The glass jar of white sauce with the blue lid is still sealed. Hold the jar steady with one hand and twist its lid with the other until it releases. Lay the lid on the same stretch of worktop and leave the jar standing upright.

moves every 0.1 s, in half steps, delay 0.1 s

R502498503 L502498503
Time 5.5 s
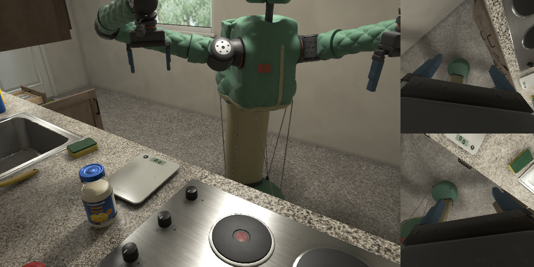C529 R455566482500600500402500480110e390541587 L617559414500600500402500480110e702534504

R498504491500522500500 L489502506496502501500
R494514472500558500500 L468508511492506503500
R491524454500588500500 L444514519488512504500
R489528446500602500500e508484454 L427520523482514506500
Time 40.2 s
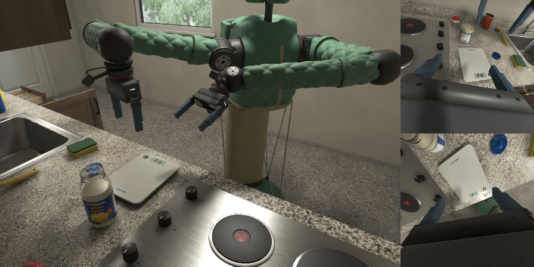C529 R445589427501600500433501574110e398542546 L487594439432542440433500575110e651563482

R501496504 L501496504
R499496506
hold
R501496504
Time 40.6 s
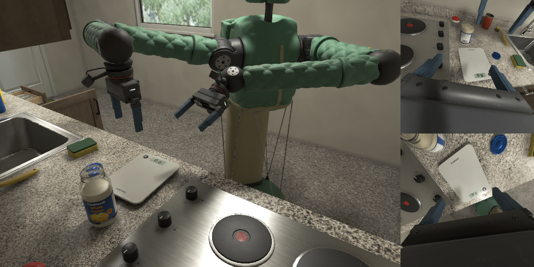C529 R445589427501600500433501574110e398542546 L487594439432542440433500575110e650563482

hold
hold
hold
hold
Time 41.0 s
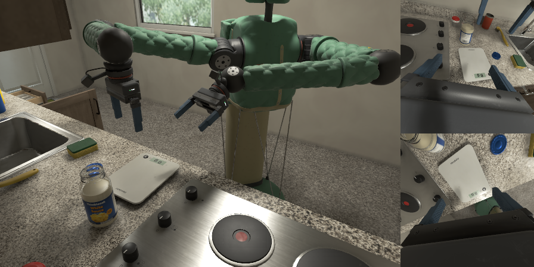C529 R445589427501600500433501574110e398542546 L487594439432542439433500575110e650563482

hold
hold
hold
hold
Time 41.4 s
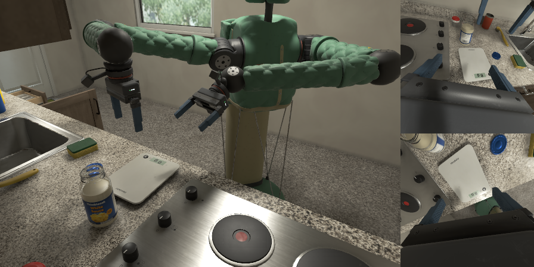C529 R445589427501600500433501574110e398542546 L487594439432542439433500575110e650563482

done
